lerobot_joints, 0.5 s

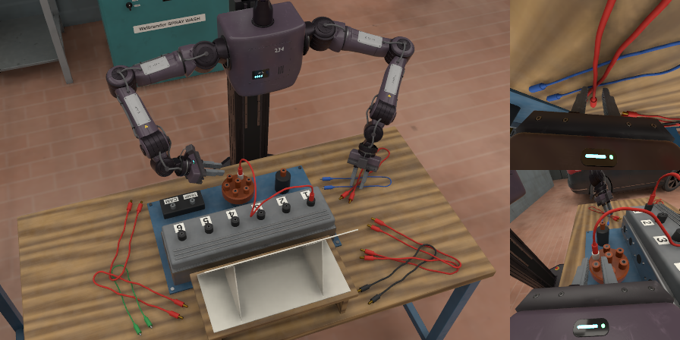R joints 48 87 -58 102 -57 57 -154, 409 -275 150, 0 90 -44, 100 0 0, 23. L joints 67 66 -84 107 -48 -9 80, 520 218 13, 36 -34 -87, 68 73 0, 27. Torso joints 679. Base. Camera 1624 -562 1590, -62 21 -76, 32 95 1
{"right_j1.pos": 47.7, "right_j2.pos": 87.3, "right_j3.pos": -57.6, "right_j4.pos": 101.9, "right_j5.pos": -57.1, "right_j6.pos": 57.4, "right_j7.pos": -153.5, "right_grip.pos": 21, "left_j1.pos": 66.9, "left_j2.pos": 66.5, "left_j3.pos": -83.6, "left_j4.pos": 106.8, "left_j5.pos": -47.9, "left_j6.pos": -8.9, "left_j7.pos": 79.5, "left_grip.pos": 24, "t1.pos": 679.0, "forward.pos": 0.0, "left.pos": 0.0, "turn_left.pos": 0.0}

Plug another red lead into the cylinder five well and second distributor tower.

{"right_j1.pos": 47.7, "right_j2.pos": 87.3, "right_j3.pos": -57.6, "right_j4.pos": 101.9, "right_j5.pos": -57.1, "right_j6.pos": 57.4, "right_j7.pos": -153.5, "right_grip.pos": 21, "left_j1.pos": 67.8, "left_j2.pos": 60.7, "left_j3.pos": -83.0, "left_j4.pos": 102.1, "left_j5.pos": -49.5, "left_j6.pos": -9.6, "left_j7.pos": 80.4, "left_grip.pos": 24, "t1.pos": 679.0, "forward.pos": -0.1, "left.pos": 0.0, "turn_left.pos": 0.0}
